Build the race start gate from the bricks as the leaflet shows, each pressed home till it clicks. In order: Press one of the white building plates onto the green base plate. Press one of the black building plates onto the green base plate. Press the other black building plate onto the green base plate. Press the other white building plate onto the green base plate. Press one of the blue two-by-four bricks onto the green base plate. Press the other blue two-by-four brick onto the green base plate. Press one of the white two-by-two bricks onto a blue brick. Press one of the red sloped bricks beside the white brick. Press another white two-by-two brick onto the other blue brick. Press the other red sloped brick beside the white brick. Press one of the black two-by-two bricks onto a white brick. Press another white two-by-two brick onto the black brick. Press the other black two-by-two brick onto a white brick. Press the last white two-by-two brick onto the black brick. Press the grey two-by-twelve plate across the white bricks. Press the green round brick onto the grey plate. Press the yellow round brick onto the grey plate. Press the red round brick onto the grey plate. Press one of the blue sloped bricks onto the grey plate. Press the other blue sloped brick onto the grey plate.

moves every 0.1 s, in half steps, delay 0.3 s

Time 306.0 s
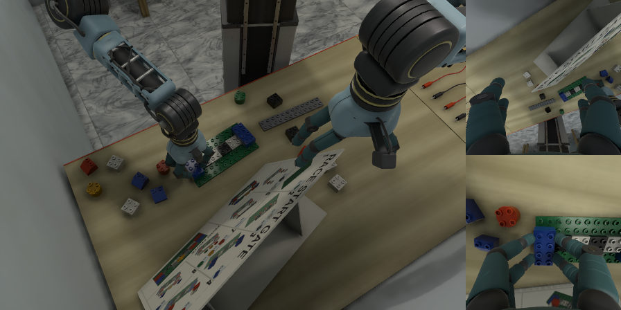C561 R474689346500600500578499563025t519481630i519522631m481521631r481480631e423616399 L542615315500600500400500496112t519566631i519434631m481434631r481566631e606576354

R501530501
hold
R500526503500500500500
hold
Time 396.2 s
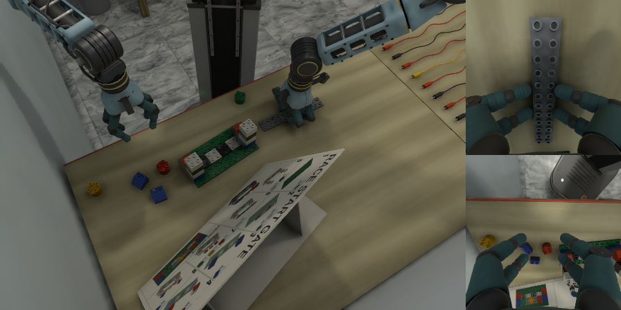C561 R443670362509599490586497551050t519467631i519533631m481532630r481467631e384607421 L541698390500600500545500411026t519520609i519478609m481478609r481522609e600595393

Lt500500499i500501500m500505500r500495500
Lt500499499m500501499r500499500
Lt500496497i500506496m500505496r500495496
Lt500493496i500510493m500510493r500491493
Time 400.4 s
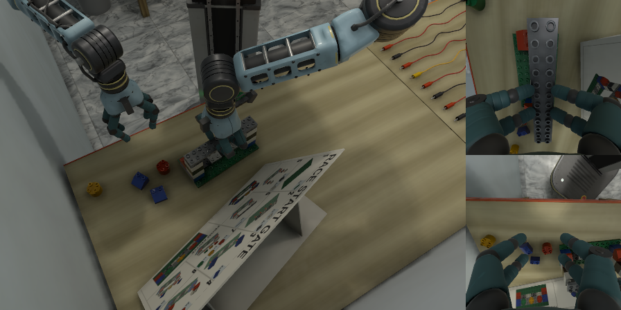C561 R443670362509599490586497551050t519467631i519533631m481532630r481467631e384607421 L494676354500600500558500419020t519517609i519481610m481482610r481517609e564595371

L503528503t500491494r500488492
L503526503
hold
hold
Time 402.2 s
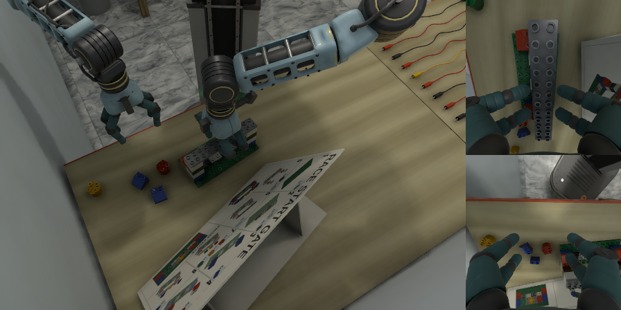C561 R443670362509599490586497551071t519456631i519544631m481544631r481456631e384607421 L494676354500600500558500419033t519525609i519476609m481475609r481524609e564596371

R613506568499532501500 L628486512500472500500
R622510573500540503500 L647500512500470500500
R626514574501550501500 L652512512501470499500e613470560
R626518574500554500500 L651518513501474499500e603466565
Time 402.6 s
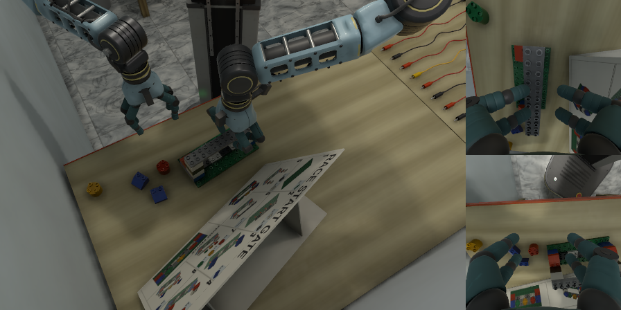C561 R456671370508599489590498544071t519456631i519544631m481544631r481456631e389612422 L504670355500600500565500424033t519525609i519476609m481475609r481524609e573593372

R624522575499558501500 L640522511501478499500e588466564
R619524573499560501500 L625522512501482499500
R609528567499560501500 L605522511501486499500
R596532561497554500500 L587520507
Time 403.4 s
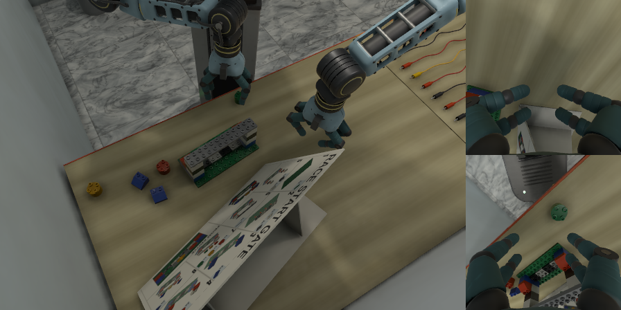C561 R498680394497599487598501479071t519456631i519544631m481544631r481456631e428629432 L550676358499600500582501443033t519525609i519476609m481475609r481524609e606583393

R503518505
hold
R499502501499500499500
hold
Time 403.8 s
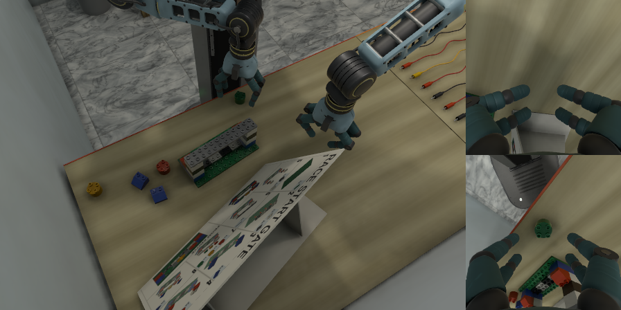C561 R504685398495599487594501467071t519456631i519544631m481544631r481456631e436629435 L555677358500600500582500443033t519525609i519476609m481475609r481524609e608582395

R497500503
hold
hold
hold
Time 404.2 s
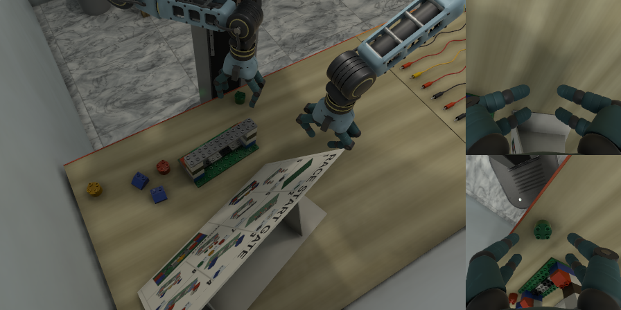C561 R504686398495599487594500467071t519456631i519544631m481544631r481456631e436629435 L555677358500600500582500443033t519525609i519476609m481475609r481524609e608582395

hold
hold
L496498502
L494498500
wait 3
R499520499t500506500i500494500m500493500r500507500
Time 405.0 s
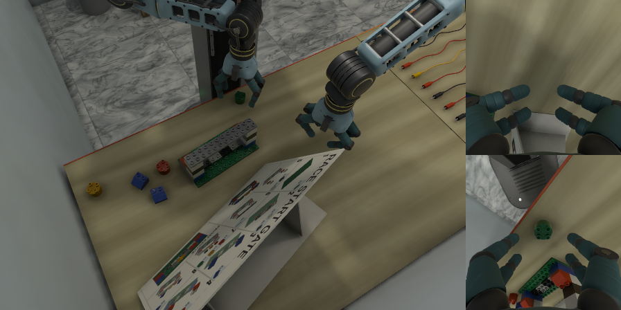C561 R504686398495599487594500467071t519456631i519544631m481544631r481456631e436629435 L554677358500600500582500443033t519525609i519476609m481475609r481524609e607582395

R499536499t500512500i500488500m500487500r500513500
R499536499t500512500i500488500m500487500r500513500
R499524501t500512500i500488500m500488500r500512500
R499512501t500512500i500488500m500488500r500512500
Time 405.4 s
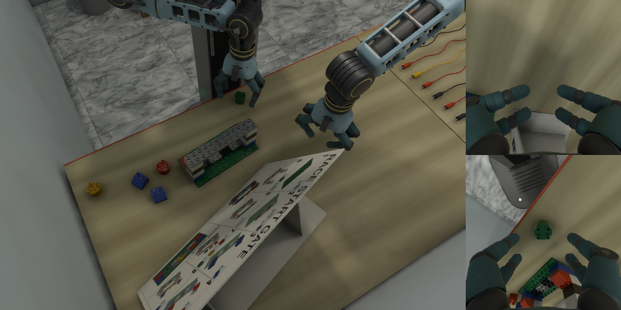C561 R504687398495599487594500467069t519457631i519543631m481543631r481457631e436629435 L554677358500600500582500443033t519525609i519476609m481475609r481524609e607582395

Rt500512500i500488500m500488500r500512500
Rt500511500i500488500m500488500r500512500
Rt500505500i500495500m500495500r500505500
Rt500499500i500501500m500495500r500505500
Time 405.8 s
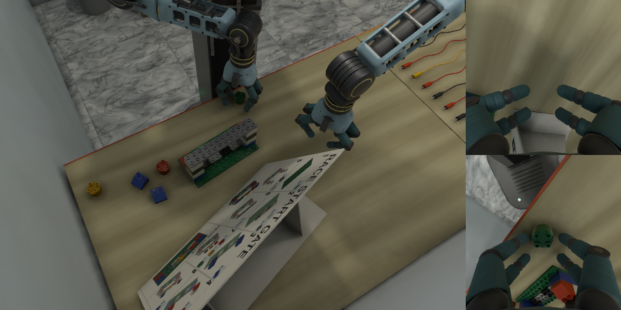C561 R504692397495599487594500467039t519473631i519529631m481528631r481472631e437629435 L554677358500600500582500443033t519525609i519476609m481475609r481524609e607582395

R499498501t500507498i500490497m500493498r500507498
R497480500t500517493i500474490m500479491r500521491
R496458496500502500500t500525488i500463481m500469482r500531482
R486434474500510500500t500524489i500463481m500475485r500525485 L497498503
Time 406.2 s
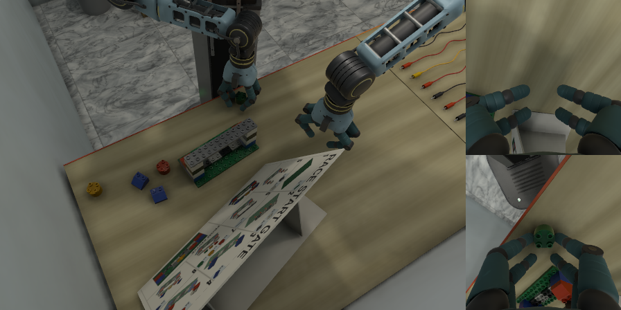C561 R504692397495599487594500467029t519479632i519524632m481518631r481482631e437629435 L554677358500600500582500443033t519525609i519476609m481475609r481524609e607582395

R474422448500518500500t500521491i500466483m500484490r500516490
R461418417499526499500t500519492i500467484m500486492r500514492
R451422398499532499500i500468485
R446428386499538499500t500518493m500487493r500513493
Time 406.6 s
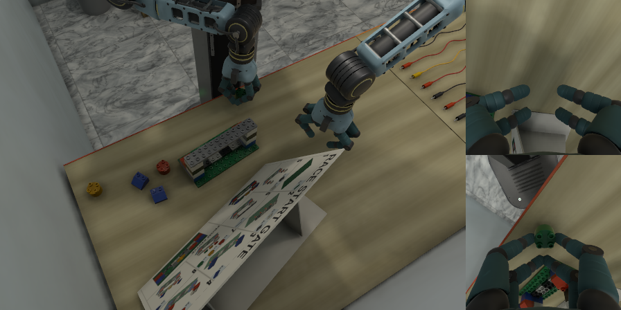C561 R503686396495599487594500465025t519482630i519523631m481505626r481495626e436629435 L554677358500600500582500443033t519525609i519476609m481475609r481524609e607582395

R445436382499540499500
R444446379500540500500i500469486m500488493
R444454379499540499500r500512493
R446466386497538500500t500517493
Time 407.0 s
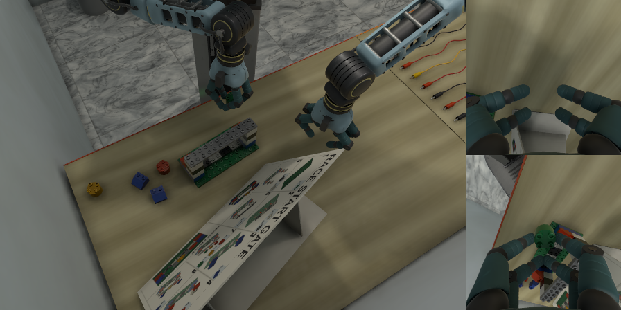C561 R495672379494599488586499448025t519482630i519523631m481505626r481495626e436629429 L554677358500600500582500443033t519525609i519476609m481475609r481524609e607582395

R451478398497536500500
R461502420497528500500
R472520444499520499500
R484530470
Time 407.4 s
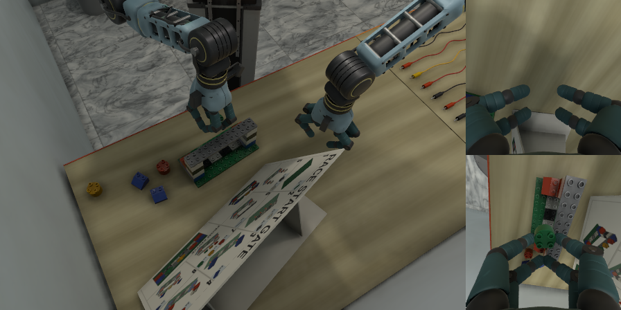C561 R486664357492599490570498429025t519482630i519523631m481506626r481495626e440627418 L554677358500600500582500443033t519525609i519476609m481475609r481524609e607582395

R492530488
R496520499
hold
hold
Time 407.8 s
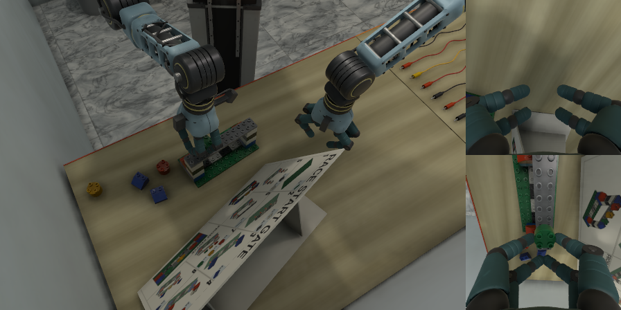C561 R480666345491599491559498420025t519482630i519523631m481506626r481495626e441625412 L554677358500600500582500443033t519525609i519476609m481475609r481524609e607582395

hold
hold
hold
hold
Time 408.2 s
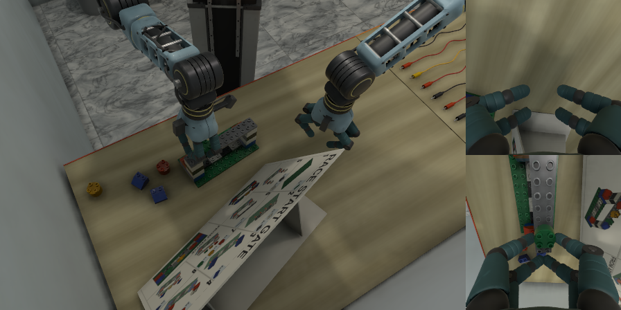C561 R480668345491599490559497420025t519482630i519523631m481506626r481495626e441625412 L554677358500600500582500443033t519525609i519476609m481475609r481524609e607582395

R497498503497500500500
R496498502
R496498502497500500500
hold
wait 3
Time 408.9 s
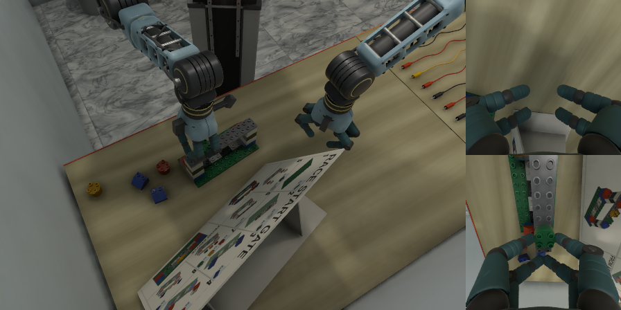C561 R480668345491599489559496420025t519482630i519523631m481506626r481495626e440625412 L554677358500600500582500443033t519525609i519476609m481475609r481524609e607582395

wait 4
R497500503
hold
hold
hold
R497506503
R496512504
R497516503
R499518501
R499522501
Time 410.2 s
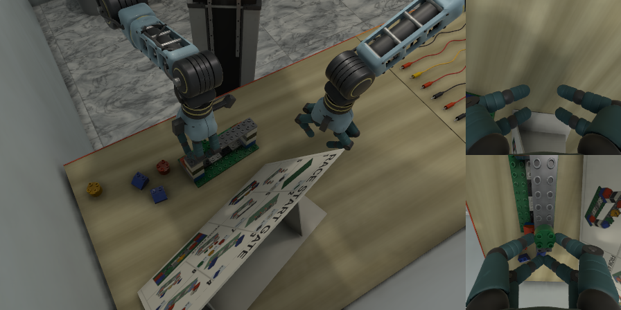C561 R479669345491599489559496420025t519482630i519523631m481506626r481495626e440626413 L554677358500600500582500443033t519525609i519476609m481475609r481524609e607582395

R497520500i500468485m500487493r500513493
R497520503t500519493i500467483m500485491r500515491
Rt500522491i500465483m500483490r500517490
Rt500523490i500464481m500482488r500519488
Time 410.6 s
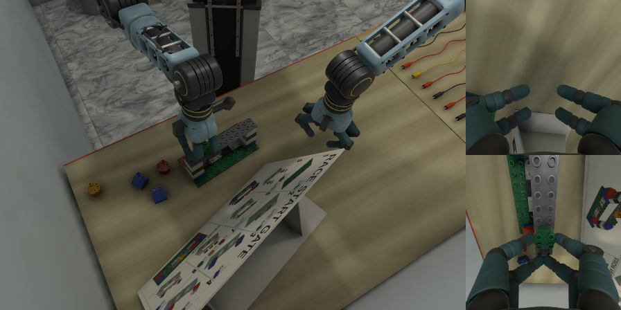C561 R479670345491599488559496420025t519481630i519522631m481506626r481495626e440626413 L554677359500600500582500443033t519525609i519476609m481475609r481524609e607582395

Rt500524490i500463481m500481488
Ri500462480m500480487r500520487
Rt500524489
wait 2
R497512503t500513496i500479493m500489494r500511494
R499508501t500500501i500499500m500499500r500499500
R499502501t500498500i500502500m500502500r500498500
R499498501t500496500i500503500m500504500r500496500
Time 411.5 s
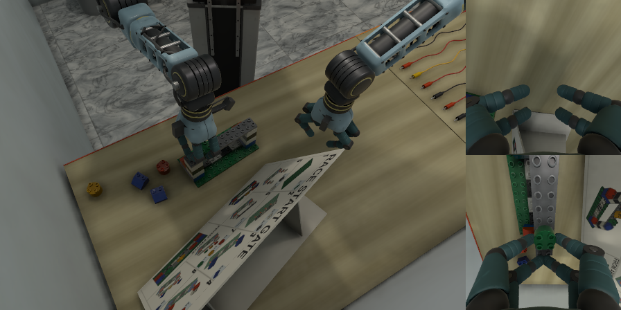C561 R479671345492599489559496420024t518482629i519523631m481505626r481495626e440626413 L554677359500600500582500443033t519525609i519476609m481475609r481524609e607582395

Rt500490500i500509500m500515502r500485502
R497494503t500488500i500509500m500518503r500482503
Rt500493501i500504500m500517503r500483503
R497494503t500498501i500499500m500511502r500489502
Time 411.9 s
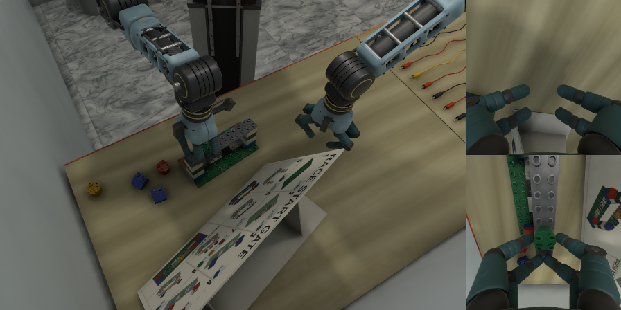C561 R479671345491599489559496420032t518478630i519526631m481509627r481491627e440626413 L554677358500600500582500443033t519525609i519476609m481475609r481524609e607582395

R499476501t500501501m500507502r500493502
R494458500
R470448495500508497500
R437452487501520496500
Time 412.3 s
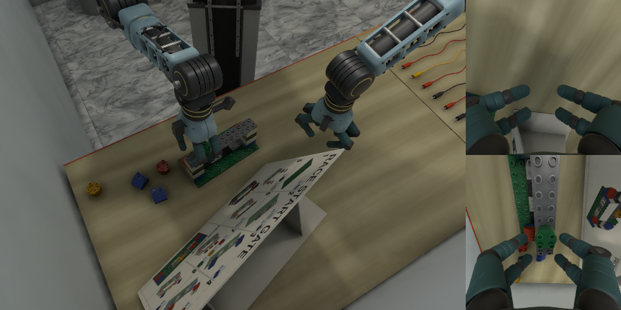C561 R479670345491599489559496420046t518469631i519531631m481527630r481473630e440626413 L554677358500600500582500443033t519525609i519476609m481475609r481524609e608582395

R398476479502534494500m500501500
R369502473504542493500
R358524470505546491500
R354536469505548491500
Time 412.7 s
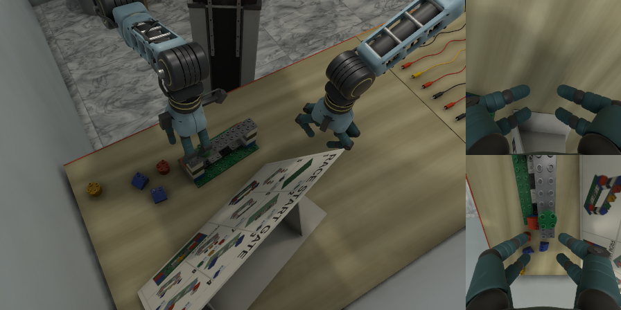C561 R473662343492599489553495416044t518470631i519530631m481529631r481470631e438626412 L554677358500600500582500443033t519525609i519476609m481475609r481524609e607582395

R356548469504546493500
R362556472505544494500
R374560474505540494500
R389562477505536494500
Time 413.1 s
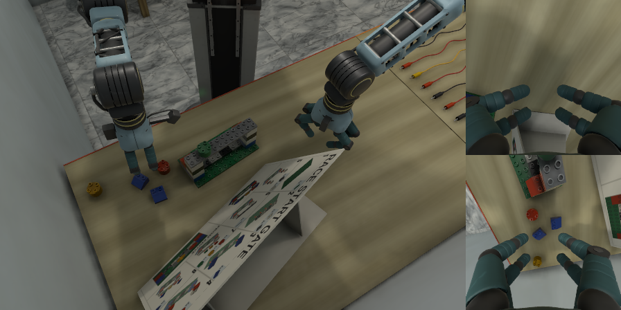C561 R448666338496600495527496404044t518470631i519530631m481530631r481470631e430626413 L554677358500600500582500443033t519525609i519476609m481475609r481524609e607582395

R415564484504528496500
R443560489501520499500
R469552496
R487538499499504501500
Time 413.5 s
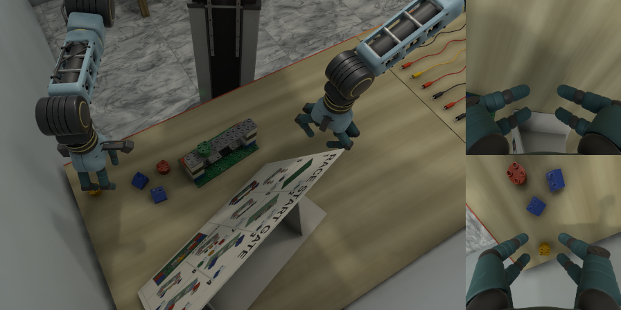C561 R426677333499600500503500400044t518470631i519530631m481530631r481470631e424624411 L554677358500600500582500443033t519525609i519476609m481475609r481524609e608582395

R496522502
R500510503
hold
hold
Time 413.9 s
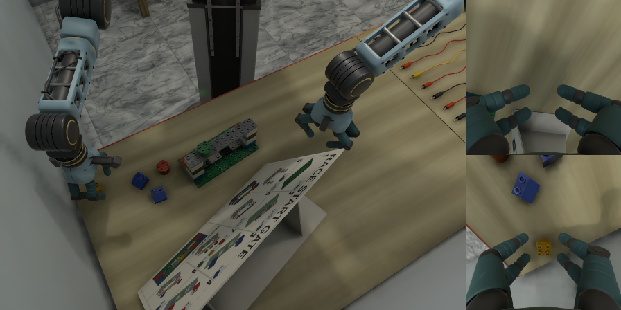C561 R420686332500600500496500400044t518470631i519530631m481530631r481470631e422623408 L554677358500600500582500443033t519525609i519476609m481475609r481524609e608582395

hold
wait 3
R500512500
R499524499
R500530500
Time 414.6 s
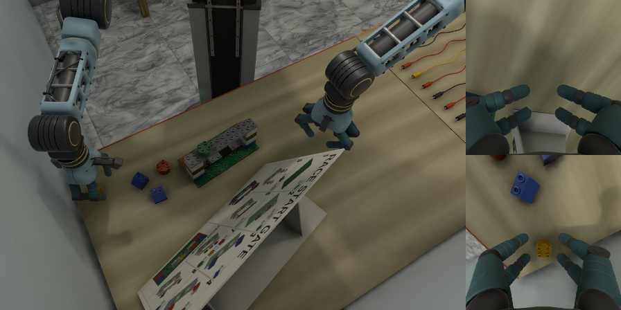C561 R421686332500600500496500400044t518470631i519530631m481530631r481470631e423623409 L554677358500600500582500443033t519525609i519476609m481475609r481524609e608582395

R500526500
R499516501
hold
hold
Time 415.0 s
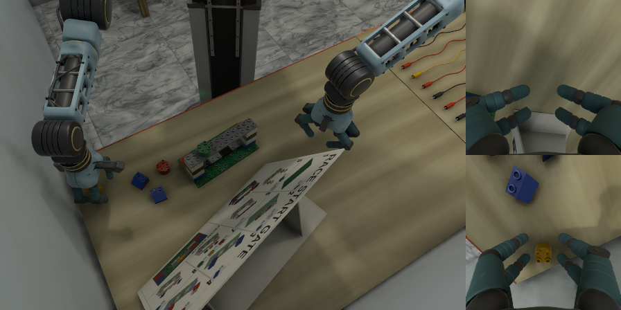C561 R421690332500600500496500400044t518470631i519530631m481530631r481470631e423623408 L554677358500600500582500443033t519525609i519476609m481475609r481524609e608582395

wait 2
R500500500t500512500i500488500m500488500r500512500
R500502500
Rt500511500i500488500m500488500r500512500
R500500503t500502499i500497499m500496499r500504499
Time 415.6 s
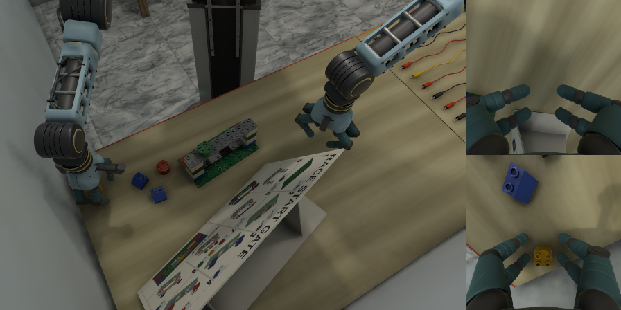C561 R420692332500600500496500400044t518470631i519530631m481530631r481470631e423623407 L554677358500600500582500443033t519525609i519476609m481475609r481524609e608582395

Rt500503498i500494497m500491496r500510496
R502500504t500506497i500490495m500485494r500516494
R510498509t500506497i500489496m500484494r500516494
R524498516i500493497
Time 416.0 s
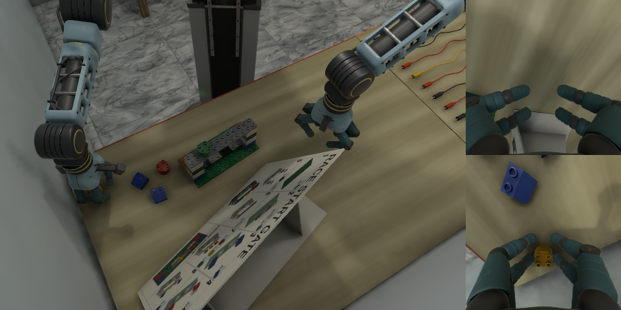C561 R421692331499600500496500400020t518482631i519518631m481522632r481478632e423623407 L554677358500600500582500443033t519525609i519476609m481475609r481524609e608582395

R532498521i500497499
R534498522
R524498516
R512502508
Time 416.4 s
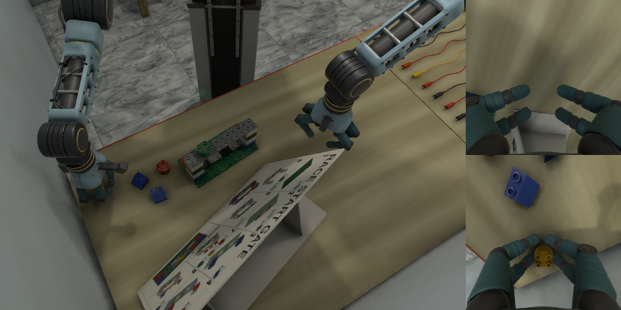C561 R422692332500600500496500400005t518488628i519508626m481522631r481479631e424624408 L554677358500600500582500443033t519525609i519476609m481475609r481524609e608582395

hold
hold
hold
hold
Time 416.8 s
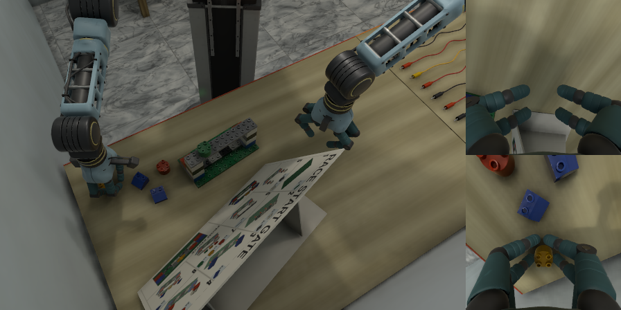C561 R427692335499600500496500400003t518488627i519508626m481522631r481479631e426625411 L554677358500600500582500443033t519525609i519476609m481475609r481524609e608582395

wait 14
Rt500496502i500504502m500489497r500511496
Rt500484504i500518505m500503500r500497500
Rt500472504i500531505m500518501r500482501
Rt500473501i500532503m500522500r500478500
Rt500483500m500519500r500480500
